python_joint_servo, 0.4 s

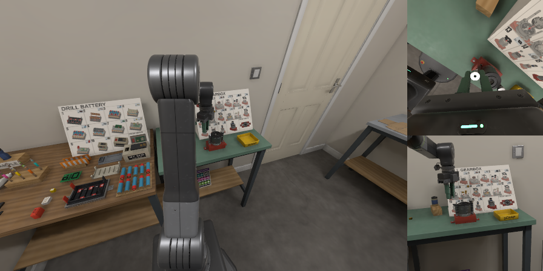R joints 15 30 73 0 77 -61, 539 -199 993, 0 0 -100, 72 -70 0, 21. Torso joints 370. Base. Camera -84 -23 1427, 78 -21 -59, -26 -97 0
arm.servo_j([0.267, 0.528, 1.270, -0.001, 1.342, -1.067])
arm.gripper.move(0.021)
torso.move(0.370)
base.move(0.000, 0.000, 0.000)

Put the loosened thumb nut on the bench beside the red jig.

arm.servo_j([0.235, 0.532, 1.291, 0.006, 1.318, -0.143])
arm.gripper.move(0.000)
